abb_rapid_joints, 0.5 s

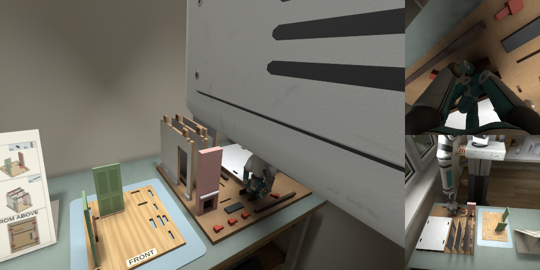R joints 25 73 98 1 9 -30, 469 -192 39, 0 0 -100, 100 7 0, 4, tips 0 -8 146, -20 7 92, 6 9 147, -7 9 147, 14 4 119. Torso joints 934. Base. Camera 58 258 469, 82 -45 -36, -46 -89 5
MoveAbsJ [25.3,73.3,97.6,0.7,9.1,-30.2], vmax, fine, tool0;
g_MoveTo 4.4;
Set_thumb [0.0,-7.7,145.8];
Set_index [-19.7,7.3,91.8];
Set_middle [6.5,9.3,147.1];
Set_ring [-6.9,9.3,147.1];
Set_little [13.8,4.4,118.6];
Set_torso [933.6];
Set_base [0.0,0.0,0.0];

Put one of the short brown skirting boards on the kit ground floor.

MoveAbsJ [25.3,58.0,108.7,0.4,13.4,-29.9], vmax, fine, tool0;
g_MoveTo 0.0;
Set_thumb [0.0,5.0,137.7];
Set_index [-19.6,6.7,93.9];
Set_middle [1.3,1.0,142.4];
Set_ring [-2.2,1.2,142.4];
Set_little [16.1,4.9,115.1];
